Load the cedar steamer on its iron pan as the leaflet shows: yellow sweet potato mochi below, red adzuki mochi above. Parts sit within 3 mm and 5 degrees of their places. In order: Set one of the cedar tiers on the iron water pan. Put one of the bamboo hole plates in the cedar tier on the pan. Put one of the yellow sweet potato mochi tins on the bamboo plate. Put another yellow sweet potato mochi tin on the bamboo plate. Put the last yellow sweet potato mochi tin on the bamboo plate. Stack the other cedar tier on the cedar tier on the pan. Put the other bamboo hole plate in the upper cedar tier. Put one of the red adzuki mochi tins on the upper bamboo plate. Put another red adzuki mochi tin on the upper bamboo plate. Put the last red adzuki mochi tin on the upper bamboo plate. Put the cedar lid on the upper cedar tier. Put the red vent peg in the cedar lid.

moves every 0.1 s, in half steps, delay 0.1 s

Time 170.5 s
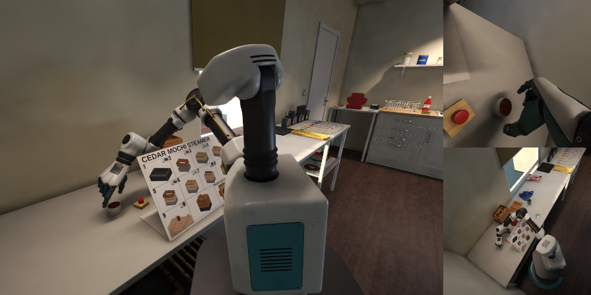C520 R396611416466594506485501401052t515501624i515593625m506544574r490540566l479539559e481525446

R502526497497500500500
R504536498t500505500i500495500
R503532500t500504500i500495500
R504526498t500504500i500495500
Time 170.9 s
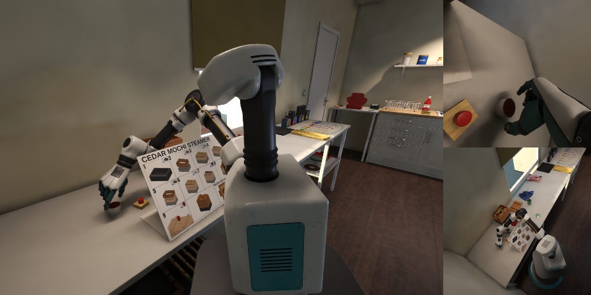C520 R396615415466594504485499401045t515505624i515588625m506544574r490540566l479539559e480527446

R502518497t500504500i500495500
R502510497t500504500i500495500
Rt500504500i500495500
Rt500504500i500495500
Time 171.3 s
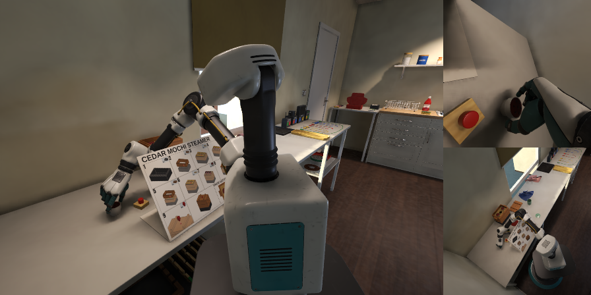C520 R396620416466594504485499401038t515510624i515581625m506544574r490540566l479539559e478528446

Rt500503500i500495500
Rt500504500i500495500
Rt500504500i500495500
Rt500504500i500495500
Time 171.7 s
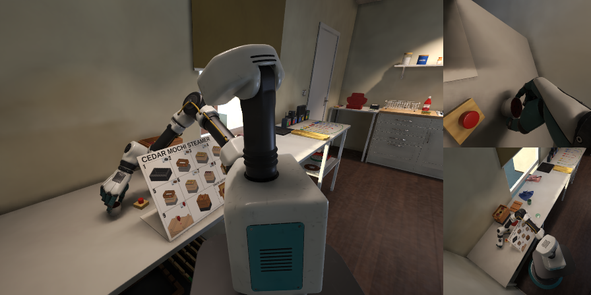C520 R396620415466594504485499401030t515514624i515575625m506544574r490540566l479539559e478528446

Rt500502500i500498500
Rt500506499i500494499m500500499r500500499l500500499
Rt501511499i501490498m500500497r500500497l500500497
Rt501512498i501488497
R501492498t500514498i501487497m500500497r500500497l501500497
R502472501m500500497r500500497
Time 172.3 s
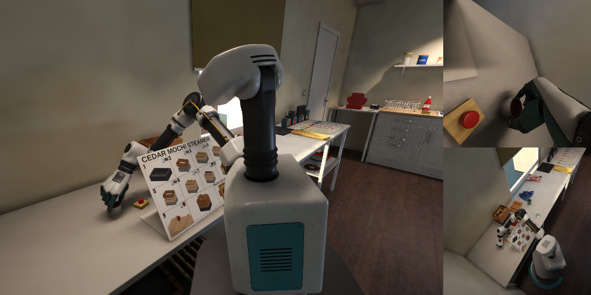C520 R396620415466594504485499401027t515516624i515572625m507544571r490540563l479539557e478528446

R504446508502504501500m500500497r500500497l501501498
R508424533500514500500m500500497r500500497l500500498
R513416560500524500500
R516412582500532500500t501514498i502488498m500500497r500501497l500500498
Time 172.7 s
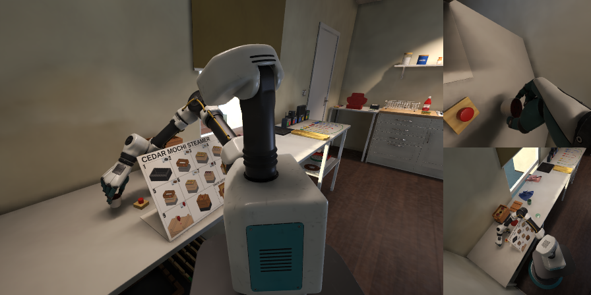C520 R397610419466594506480499402027t515516624i515572625m507544567r491540560l479539554e483527448

R518414590501536498500
R518414593501538498500m500500497l500501498
R517416595501538498500t501513498m500501498r499501499
R517416595500540500500
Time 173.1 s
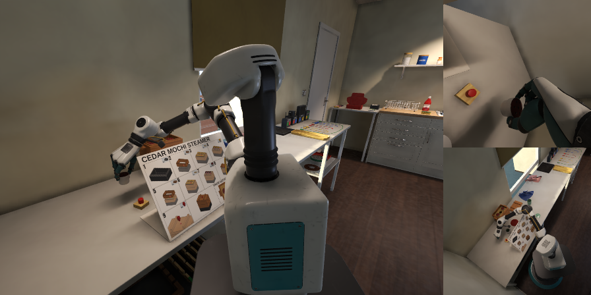C520 R400595437469594514458500409027t515517624i515573625m507544564r491541557l479540552e497529455

R520418594500542500500
R520418594501544498500r500501499l500501499
R520420594501544498500
R519424591501544498500
